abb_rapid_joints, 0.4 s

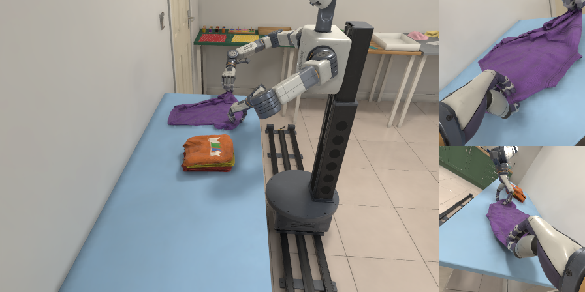R joints 55 67 -73 95 133 -55 -77, 469 -235 56, -5 33 -94, 16 93 32, 0, tips 16 46 122, 21 55 125, 4 57 125, -13 52 122, -27 53 109. L joints 73 42 -110 129 15 -67 96, 426 66 16, 6 -12 -99, -96 26 -9, 23, tips 15 -28 124, 21 -65 125, 4 -66 125, -12 -62 122, -27 -65 109. Torso joints 654. Base. Camera 428 1546 816, 5 -83 -55, -100 -7 1
T_ROB_R: MoveAbsJ [54.6,66.8,-73.4,95.4,133.5,-54.9,-77.3], vmax, fine, tool0;
T_ROB_R: g_MoveTo 0.0;
T_ROB_R: Set_thumb [15.7,46.4,121.6];
T_ROB_R: Set_index [20.8,55.2,124.9];
T_ROB_R: Set_middle [4.0,56.7,124.7];
T_ROB_R: Set_ring [-12.5,51.8,121.8];
T_ROB_R: Set_little [-27.2,53.4,109.1];
T_ROB_L: MoveAbsJ [73.2,42.0,-110.0,129.3,15.4,-66.5,95.6], vmax, fine, tool0;
T_ROB_L: g_MoveTo 22.7;
T_ROB_L: Set_thumb [15.3,-27.6,123.9];
T_ROB_L: Set_index [21.2,-64.6,124.7];
T_ROB_L: Set_middle [4.3,-66.1,124.7];
T_ROB_L: Set_ring [-12.4,-62.3,121.9];
T_ROB_L: Set_little [-27.5,-64.7,109.0];
Set_torso [653.6];
Set_base [0.0,0.0,0.0];

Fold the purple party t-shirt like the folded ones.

T_ROB_R: MoveAbsJ [52.1,66.2,-72.6,92.6,135.4,-55.5,-81.6], vmax, fine, tool0;
T_ROB_R: g_MoveTo 0.3;
T_ROB_R: Set_thumb [16.8,55.1,117.7];
T_ROB_R: Set_index [20.5,48.8,122.3];
T_ROB_R: Set_middle [4.3,52.9,122.9];
T_ROB_R: Set_ring [-12.5,52.1,121.8];
T_ROB_R: Set_little [-27.5,53.9,109.1];
T_ROB_L: MoveAbsJ [71.7,42.1,-110.0,128.9,11.4,-66.6,96.7], vmax, fine, tool0;
T_ROB_L: g_MoveTo 0.0;
T_ROB_L: Set_thumb [16.3,-44.3,119.5];
T_ROB_L: Set_index [20.2,-56.6,122.6];
T_ROB_L: Set_middle [4.4,-61.0,123.7];
T_ROB_L: Set_ring [-12.3,-59.5,121.7];
T_ROB_L: Set_little [-27.5,-61.7,109.0];
